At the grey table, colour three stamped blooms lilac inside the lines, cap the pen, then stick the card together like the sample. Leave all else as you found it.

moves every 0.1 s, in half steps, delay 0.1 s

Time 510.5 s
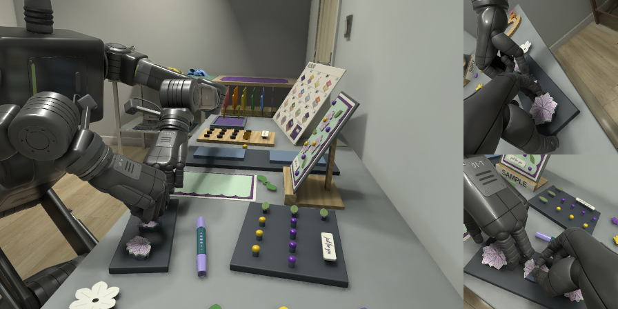C519 R465571378498594534600499507000t515542622i516559624m507545563r490543556l478542551e365538354 L465574399500600494514506599067t515494625i524413625m507413625r490460566l478461559e484539502

R499504502
R499500502 Li500500501
R502498501
R500496500
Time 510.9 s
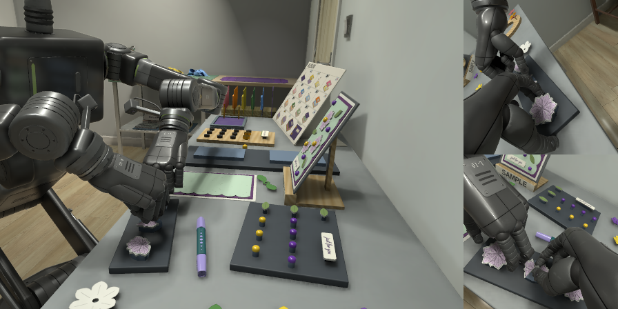C519 R465571378498594534600500507000t515542622i516559624m507545563r490543556l478542551e365538354 L465574399500600494514506599067t515494625i524412625m506413625r490460566l478461559e484539502

Rt503518492i504476488 Lm500504501
R499496502t503515494i504479491m500501499
Rt502512495i503482492
Rt501513495i503480491
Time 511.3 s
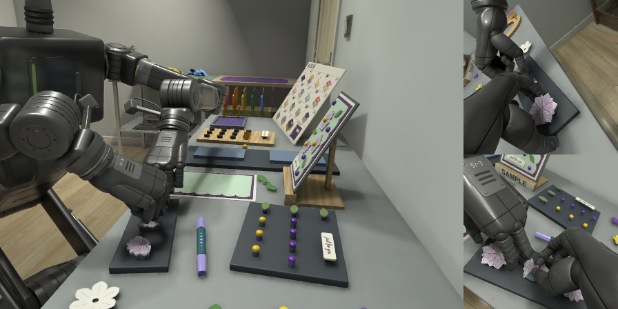C519 R465571378498594534600500507000t516542622i517559624m507545562r490543556l478542551e365538354 L465574399500600494514506599067t515494625i524412626m506413625r490460566l478461559e484539502

R499496502t501506498i502486494
Rt500510496i500488495 Lm500503501
R499492506t499514494i499484493
R501492503t502517492i501482492
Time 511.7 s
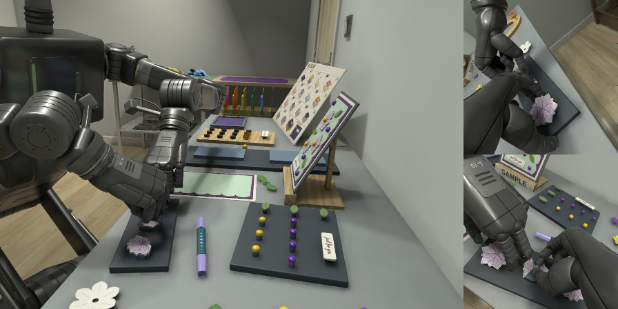C519 R465570378498594534600500507000t515542622i517560624m507546562r490543556l478542551e365538354 L465574399500600494514506599067t515494625i524412626m506414625r490460566l478461559e484539502

R502490501t503520490i503478490 Lm499502501
R500488500t503513495i502485494
Rt501510497i501488496
Rt498512496i497486495 Lm499500502
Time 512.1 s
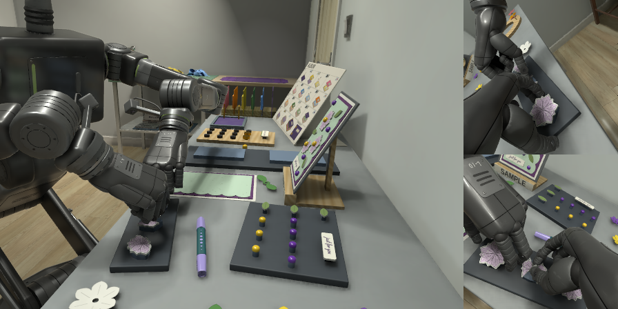C519 R465570378498594534600500507000t515542622i517560625m507546562r490543556l478542551e365537354 L465574399500600494514506599066t515494625i524412626m506414625r490460566l478461559e484539502

Rt502515494i501482493 Lm500499502
Rt503518492i503479491 Lm500500501
Rt503521490i504476489 Lm500500501
R500490500t504525487i505472486
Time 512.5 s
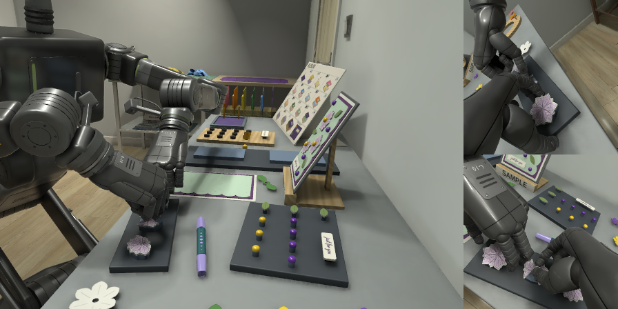C519 R465570378498594534600500507000t515544622i516560625m507545562r490543556l478542551e365537354 L465574399500600494514506599067t515494625i524412626m506413625r490460566l478461559e484539502

R502488501t504524487 Lm500500501
R502486501 Lm500499501
R501484503t504524488i505471486m500500501
Rt503520491i504477490e502488496
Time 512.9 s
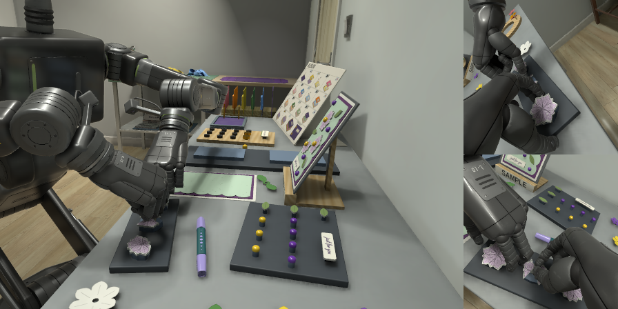C519 R465569378498594534600500507000t514544622i517554623m507545562r490543556l478542551e365537354 L466574399500600494514506599067t515494625i524412626m506413625r490460566l478461559e484539502

Rt503517492i501490496m500499502r500500501l500500501
Rt504516493i502491496m500499502r500500502
Rt504516493i502489495
Rt503517492i502488494l501499501
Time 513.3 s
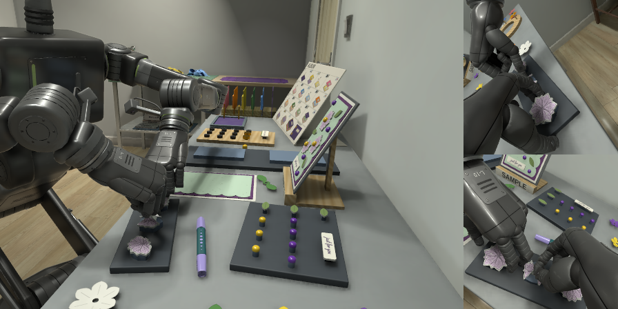C519 R465568378498594534600500507000t514545622i517551622m507544564r490543557l478542552e365536353 L466574399500600494513506599067t515494625i524412626m506413625r490460566l478461559e484539502

R501494503t503516492m500500501r500499501
R502492501t503509496i502492497m500500502r500499502l501500501
R504488500t502497501i500502501m500499505r500498504l500499502
R504486497t502488503i499509503m500497506r500499507l500498506
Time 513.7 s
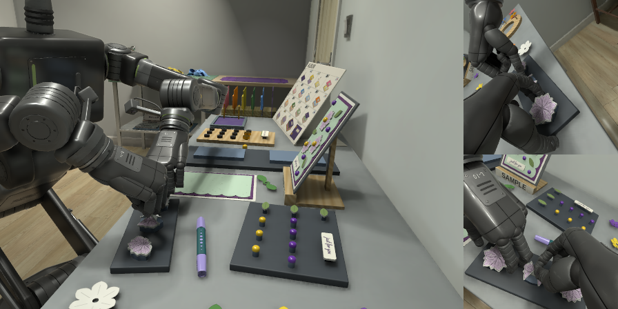C519 R466567378498594534600499507000t513545622i517553624m507544567r490541560l479541553e366535353 L466574399500600494513506599067t515494625i524412626m506412625r490460566l478461559e484539502

R502486496t502488503i498508502m499499507r500499506l500499504
R502492492l500500503
R503494486t500496500m500501503r500500502l500500502 Lm500500501
R504500479
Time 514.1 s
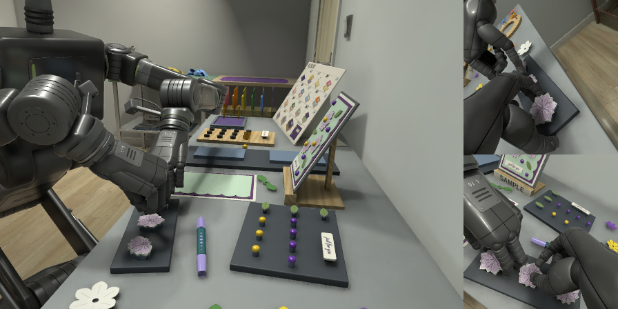C519 R466565376498594534600500507003t515534625i516561625m506543573r490540565l478540558e367535353 L466574399500600494513506599067t515494625i524412626m506412625r490460566l478461559e484539502

R503504477
R501510480
R501516485
R501520489
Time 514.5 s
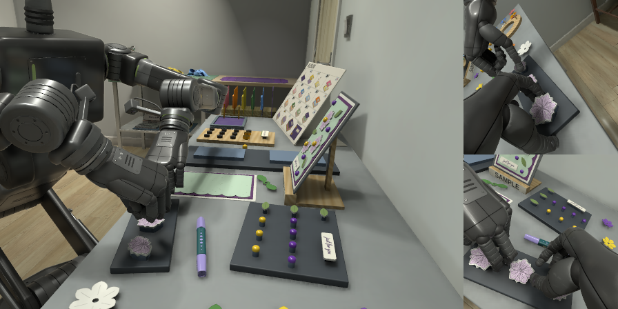C519 R467567371498594534600500507004t515533624i515561626m507543574r490541566l478539559e367535353 L466574399500600494513506599067t515494625i524412626m506412625r490460566l478461559e484539502

R500522496
R500520500
R501520503
R500516504
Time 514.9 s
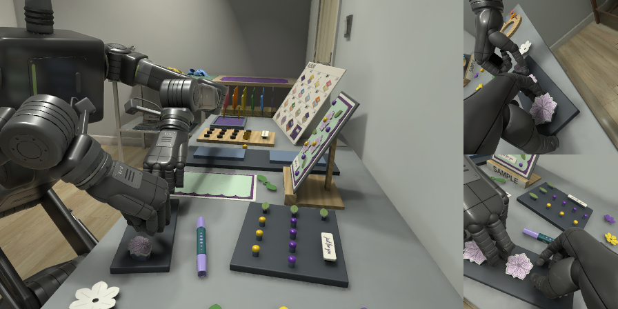C519 R467572371498594534600500507004t515533624i515561626m507543574r490541566l478539559e367537354 L466574399500600494513506599067t515494625i524412626m506412625r490460566l478461559e484539502

R499510506
hold
hold
R498500508
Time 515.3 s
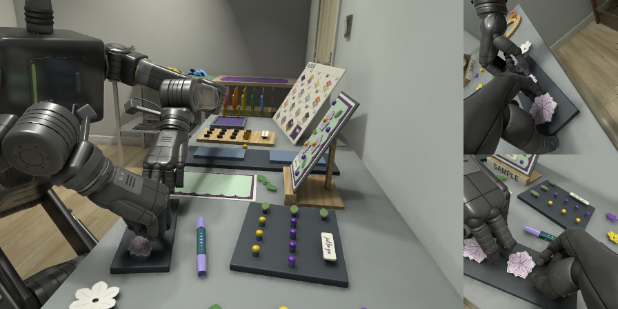C519 R467573371498594534600500507004t515533624i515561626m507543574r490541566l478539559e367538354 L466574399500600494513506599067t515494625i524412626m506412625r490460566l478461559e484539502

R496502512
R496502512
R497502510 Lm500500502
R498502508t502498501
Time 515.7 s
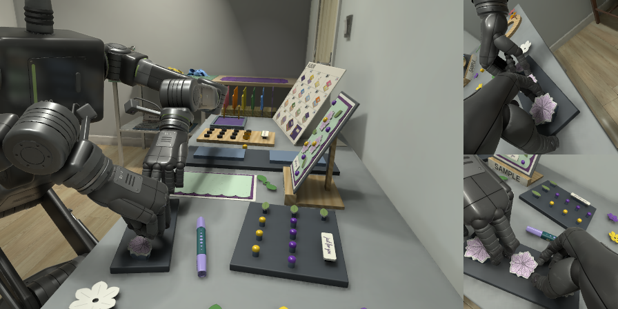C519 R466573372498594534600500507003t513534624i515561626m507543574r490541566l478539559e366538354 L465574399500600494513506599067t515494625i524413626m506413625r490460566l478461559e484539502

hold
R499502506t503498501
Ri500499500
Rt503497501 Lm500498501
R500500504t503497501
R500498504t503497501
R500496504t503497501i500499499
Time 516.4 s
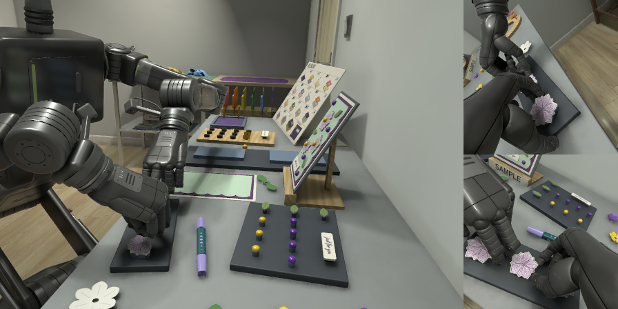C519 R466573373498594534600500507004t515533624i515561626m507543574r490541566l478539559e366538354 L465574399500600494513506599066t515494625i524413626m506414625r490460566l478461559e484539502

Lm500497502
hold
Lm500496502
Ri500499500
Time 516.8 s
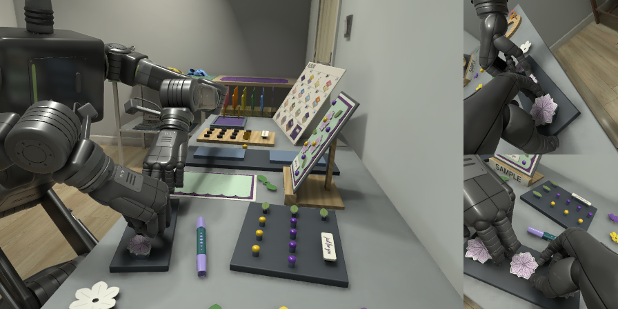C519 R466573373498594534600500507006t516532625i515561625m507543574r490541566l478539559e366538354 L465574399500600494513506599066t515494625i524413626m506414625r490460566l478461559e484539502

Rt501500500 Lm500495501
R498496504
R498494504
Ri500498500
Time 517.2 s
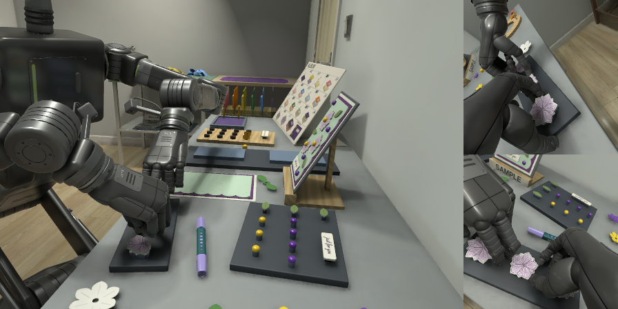C519 R466573373498594534600500507005t515532625i515561625m507543574r490541566l478539559e366538354 L465574399500600494513506599066t515494625i524413626m507414625r490460566l478461559e484539502

R501494503t501500500 Lm500495502
Rt501501500
Lm499494502
hold
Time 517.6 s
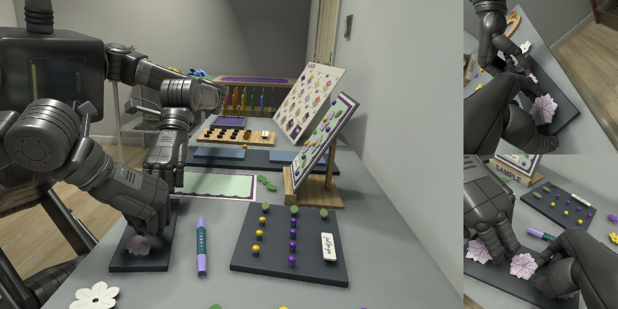C519 R466572373498594534600500507005t515532625i515561626m507543574r490541566l478539559e366538354 L465574399500600494513506599066t515494625i524413626m507414625r490460566l478461559e484539502

Rt502501499 Lm499494501
R498494504t502502499
R500492504 Lm500493501
hold
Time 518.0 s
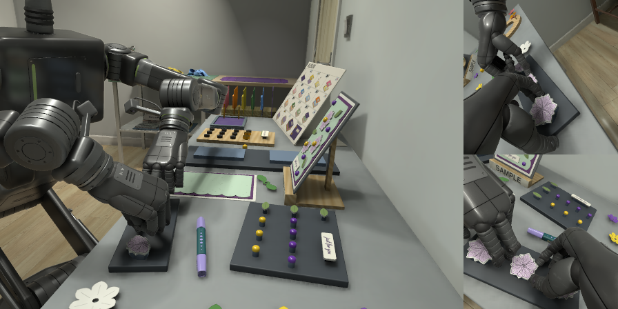C519 R466572373498594534600500507005t515532624i515561626m507543574r490541566l478539559e366538354 L465574399500600494514506599067t515494625i524413626m506413625r490460566l478461559e484539502

hold
Ri500498499
hold
Rt502502500
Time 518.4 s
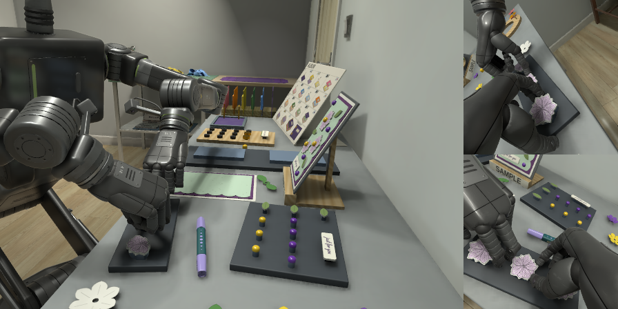C519 R466572373498594534600500507005t515532624i515561625m507543574r490541566l478539559e366538354 L465574399500600494513506599067t515494625i524412626m506413625r490460566l478461559e484539502

R497494505
R496492507t502503500
Li500501499
hold
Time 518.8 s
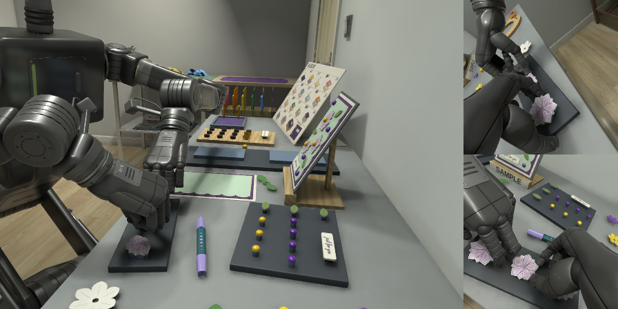C519 R466571373498594534600500507005t514532625i515562626m507543574r490541566l478539559e366537354 L465574399500600494513506599067t515494625i524412626m506413625r490460566l478461559e484539502

R498498504t503502499
hold
Ri501497499 Li500499501m499493502
R500496504i501496499
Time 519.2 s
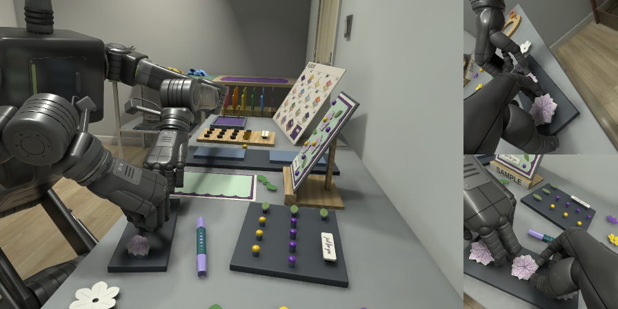C519 R466571374498594534600500507005t515533624i515562626m507543574r490541566l478539559e366537354 L465574399500600494513506599066t515494625i524413625m506413625r490460566l478461559e484539502

R499494506t503502500
R498494508t502501500i500497499
Rt501505499i500495498m500500499r500500499
Rt501506498i501493498m500500497r500500497l501500498
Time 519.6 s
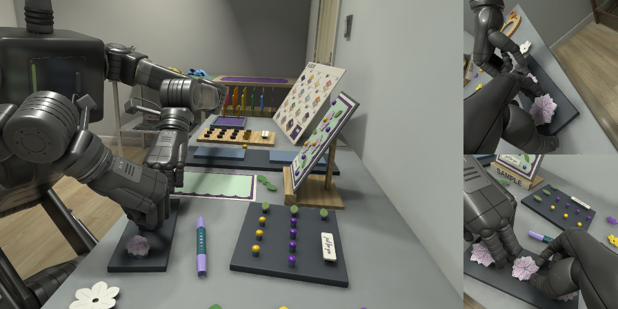C519 R466570374498594534600499507004t514533624i515561625m507543574r490541566l478539559e366537354 L465574399500600494514506599067t515494625i524412626m506413625r490460566l478461559e484539502

Lm500493502
Rm500500497r500500497l501501497
R499498502m500500498r500500498l501500498
R498494499500502496500t502500500i500499500m500500499r500500499l500500499
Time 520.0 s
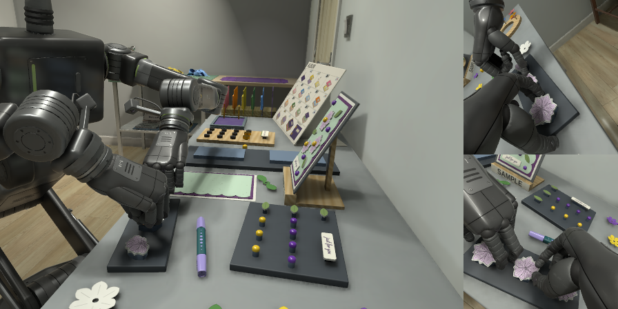C519 R466570374498594534600499507000t514536623i516557624m507543571r490541563l479540556e366537354 L465574399500600494513506599067t515494625i524412626m506413625r490460566l478461559e484539502

R496490498501506489500t501496501i499504501m500500502r500500502l500500502
R492484498501504480500t501493501i499508501m500499503l500500502 Lm500493502
R487484503500502473500t500492502m499500502
R482488509500500469500t500493501m499500502r500500502l500500502
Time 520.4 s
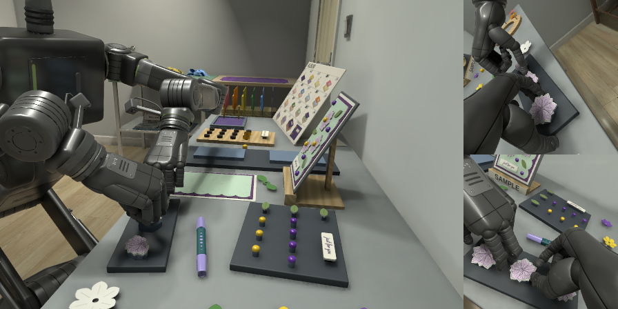C519 R465568374508593535599490505005t515532624i515562625m507543573r490540564l479540558e359539353 L466574399500600494513506599067t515494625i524412626m506412626r490460566l478461559e484539502

R479494514501500467500
R477500518501500467500t500499500 Lm500494501
R481504519502500470500e445514503 Lm500495501
R487510516502500474500t500501500
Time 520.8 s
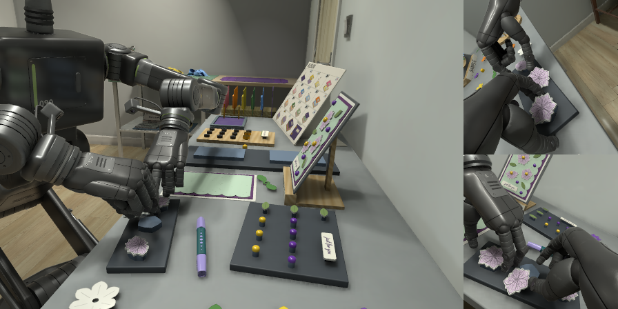C519 R462567377531588535594465504012t515527625i515565625m506543574r490540566l479540559e347542353 L466574399500600494513506599068t515494625i524412626m506411626r490460566l478461559e484539502

R492512512502500479500
Lm500496501
R498502504 Lm500497501
R499500502500500500500t501501500 Li500501500
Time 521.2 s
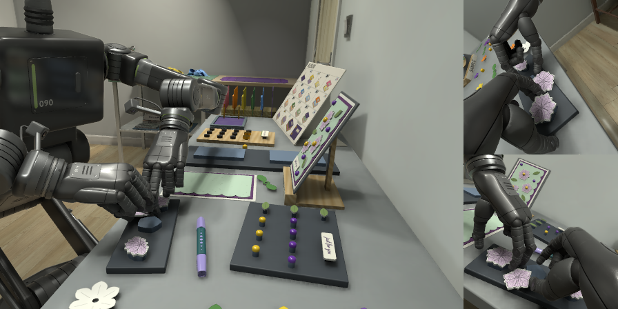C519 R461568378540585536590456504011t514528625i515565625m506543574r490540566l479540559e343544354 L466574399500600494513506599068t515494625i524412626m506410626r490460566l478461559e484539502

R499500502 Lm499498501
Li500501499
Rt501501500 Lm499499501
hold
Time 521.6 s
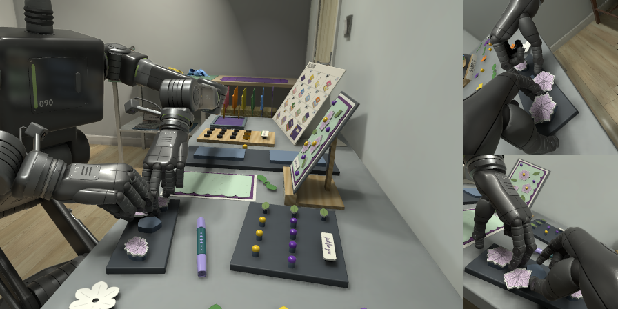C519 R461569378540585536590456504011t515528624i515565625m506543574r490540566l479540559e343544354 L465574399500600494513506599068t515494625i524413625m506411625r490460566l478461559e484539502

R500502504501500498500 Lm500499501
R498508504500502496500 Lm500500501
R498512504
R501510503
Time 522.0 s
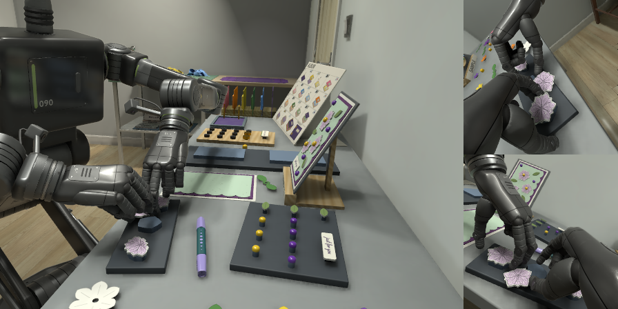C519 R461570378541584536589455503010t515529624i515565625m506543574r490540566l479540559e342545354 L466574399500600494513506599068t515494625i523413625m506411625r490460566l478461559e484539502

R504508505 Li500501501m500501501
R505504503t502500500
R505502503 Li501500501
R505500503 Lm500501501
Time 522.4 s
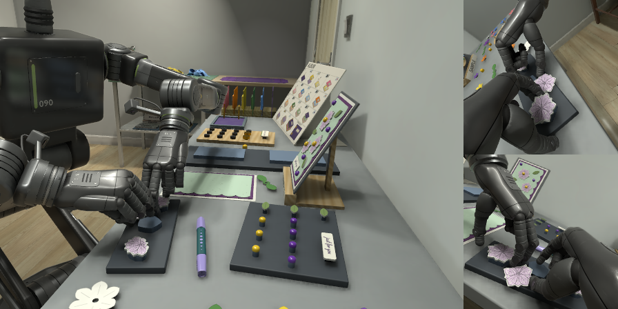C519 R461571378541584536589455503010t515529624i515565625m506543574r490540566l479540559e343546354 L466574399500600494513506599067t515494625i523414626m506411625r490460566l478461559e484539502

R504498505
R503494504 Li501499500m500502501
R503490504
R503488504501500503500
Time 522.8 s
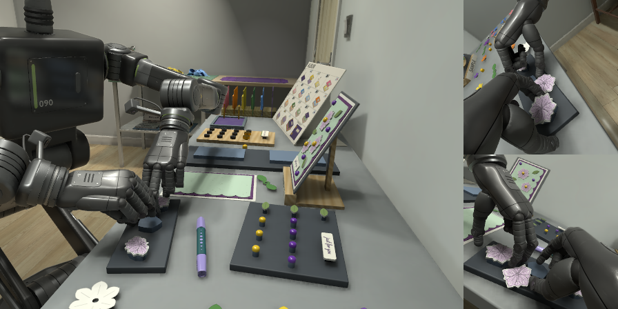C519 R462571378541584536589455503011t515528624i515565625m506543574r490540566l479540559e344545354 L466574399500600494513506599067t515494625i524414626m506412625r490460566l478461559e484539502

R504488505499500506500 Li500498500
R505488503500500509500
R508490502499500511500 Li500497500
R508492502500500513500 Lm500502501
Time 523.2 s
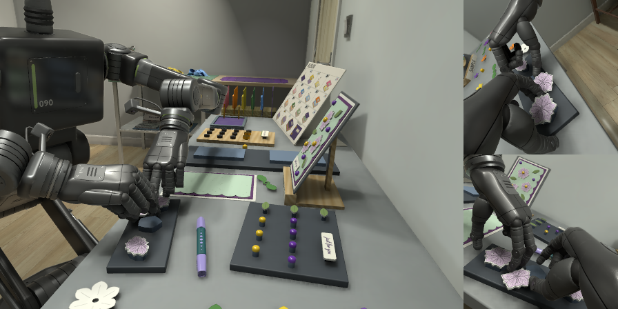C519 R463569379537586536591459503011t515528624i515565625m506543574r490540566l479540559e346544353 L466574399500600494513506599066t515494625i524414626m506412625r490460566l478461559e484539502

R510494503499500515500t501500499
R511496501499500515500 Li500497499
R512498504499500515500
R510498503500500513500
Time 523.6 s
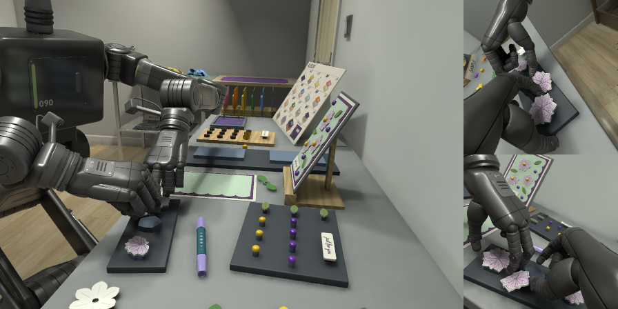C519 R464568379528589536595469504010t516529624i515565625m506543574r490540566l479540559e352542353 L466574399500600494513506599067t515494625i524413625m506412625r490460566l478461559e484539502

R510498503498500512500t500500501
R508502502499500511500
R506502501500502509500t499500501 Li500501501m500502501
R501504503499500506500
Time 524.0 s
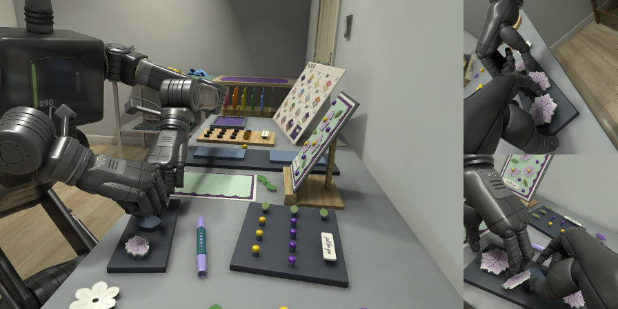C519 R466569379520591535597478504011t516528624i515565625m506543574r490540566l479540559e356541353 L466574399500600494513506599068t515494625i524411625m506413625r490460566l478461559e484539502

R502502501499500506500
R502502501498500508500 Li500501500
R502502501500500509500
R501502503500500509500
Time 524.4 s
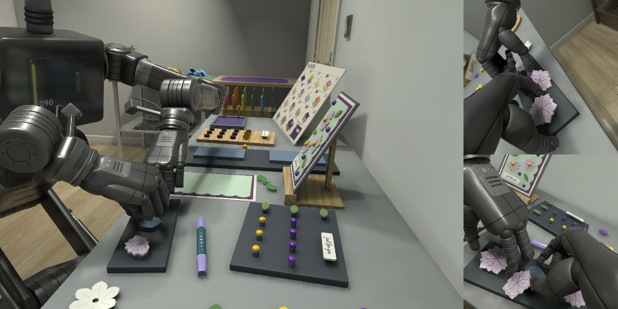C519 R466570379516592535598482504011t515528625i515565625m506543574r490540566l479540559e358541353 L466574399500600494513506599067t515494625i524412626m506413625r490460566l478461559e484539502

R501502503499500506500
R501502503498500504500
Rt500499500
hold
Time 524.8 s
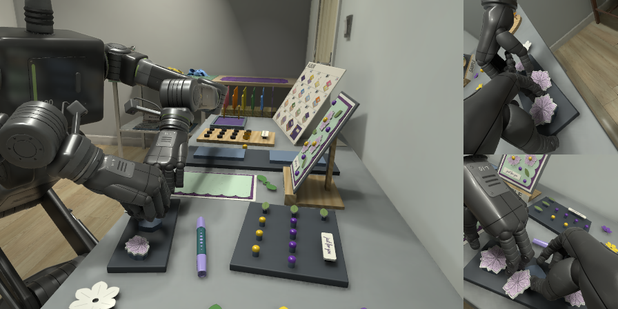C519 R466570379512593534599486504010t515529624i515565625m506543574r490540566l479540559e360540353 L466574399500600494513506599067t515494625i524413626m506413625r490460566l478461559e484539502

Lm500501501
R499500502502500501500
R500496500
R499492497504500500500t499498500
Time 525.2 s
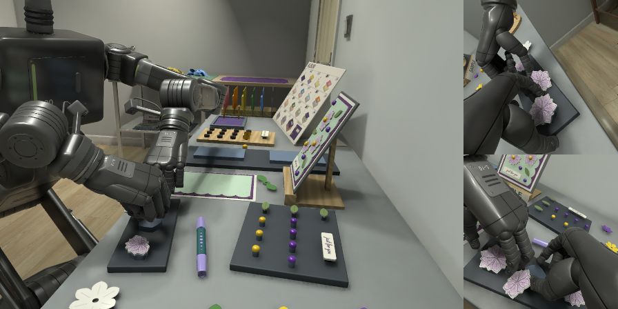C519 R466570379511593535599486504010t515529624i515565625m506543574r490540566l479540559e360540353 L466574399500600494513506599066t515494625i524413626m506413625r490460566l478461559e484539502

R498488495509498500500
R496488491513498500500t499500500 Lm500500501
R497486489518498500500t500501500
R497486487518498500500
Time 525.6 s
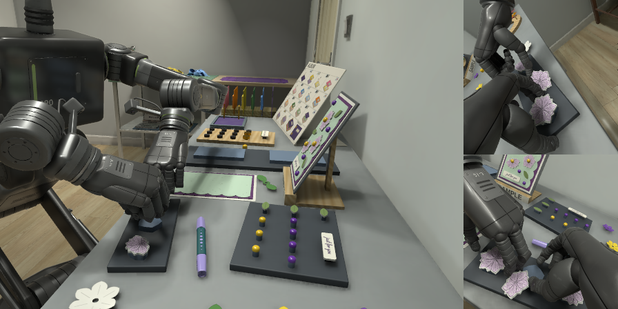C519 R465568377511590543599486504011t515528624i515565625m506543574r490540566l479540559e360541353 L466574399500600494513506599066t515494625i524413626m506413625r490460566l478461559e484539502

R501484485520498501500
R504484484518498500500
R506484483518498500500e514498503
R507486486513498500500 Lm500499502
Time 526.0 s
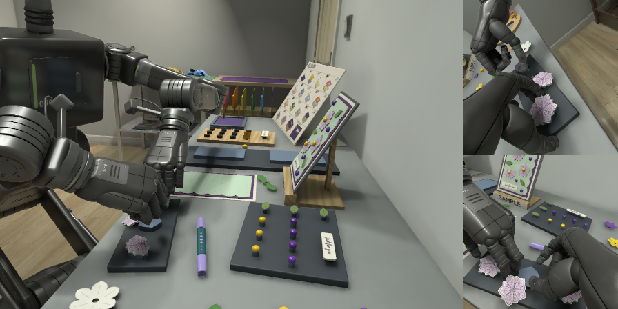C519 R466565374510584553599486504010t515528624i515565625m506543574r490540566l479540559e362541354 L466574399500600494513506599066t515494625i524413626m506413625r490460566l478461559e484539502

R506490488509498500500
R506494492506498501500
hold
hold
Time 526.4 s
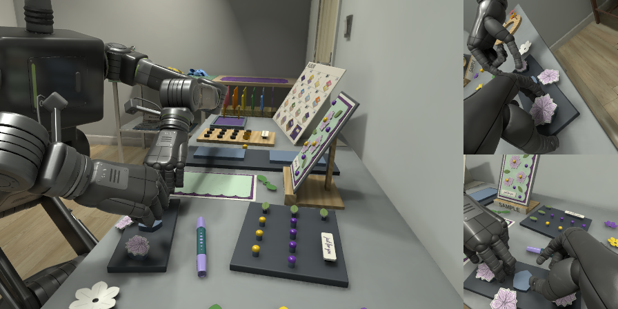C519 R467564372509580559599486504010t515529624i515565625m506543574r490540566l479540559e364541354 L466574399500600494513506599067t515494625i524413626m506413625r490460566l478461559e484539502

Lm500499501
hold
hold
hold
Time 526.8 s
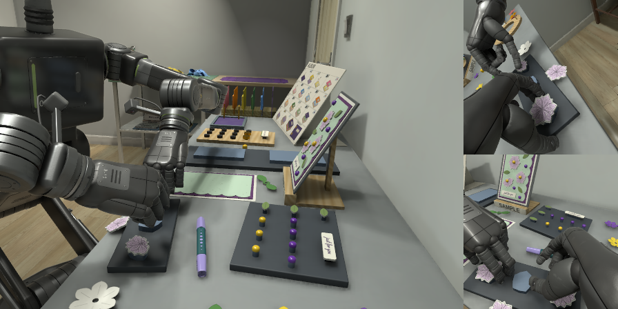C519 R467564372509580559599486504010t515529624i515565625m506543574r490540566l479540559e364541354 L466574399500600494513506599067t515494625i524413626m506413625r490460566l478461559e484539502

Lm500499501
hold
hold
L502510505m500499501
L504508505504502500500
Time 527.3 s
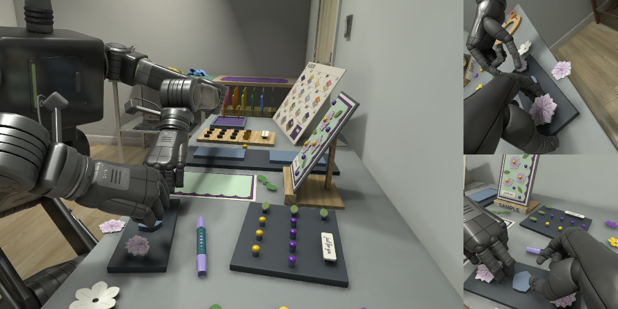C519 R467564372509580559599486504010t515529624i515565625m506543574r490540566l479540559e364541354 L466574399500600494513506599067t515494625i524413626m506413625r490460566l478461559e484539502

L510508503504506500500
L514508503504508500500
L517508502504508500500
L520508501503506499500
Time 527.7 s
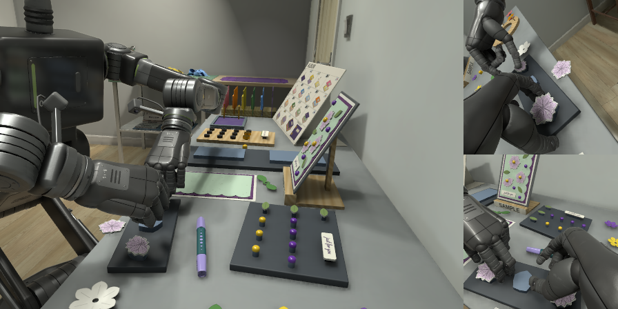C519 R467564372509580559599486504010t515529624i515565625m506543574r490540566l479540559e364541354 L467574399499600495518505598067t515494625i524413626m508413625r490460566l478461559e484538501

L521508502503506499500
L523508503503508499500m498499502
L523508503503508499500m497499502
L521510502504506500500
